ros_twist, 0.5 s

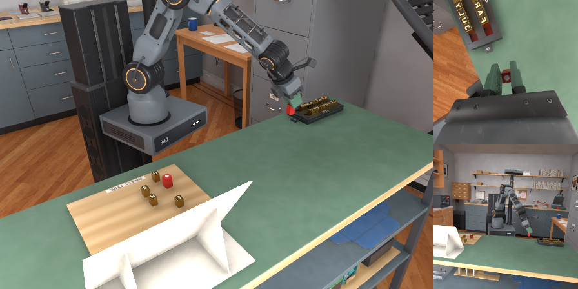R 527 224 971, 22 44 -87, 89 -45 0, 19. Base. Camera 975 -764 1442, -53 67 -51, 79 61 -2

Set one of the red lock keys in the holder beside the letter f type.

twist: {linear: {x: 0.020, y: 0.206, z: -0.047}, angular: {x: 0.00, y: 0.00, z: 0.32}}
gripper: {position: 0.000}
cmd_vel: {linear: {x: 0.000, y: 0.000}, angular: {z: 0.000}}
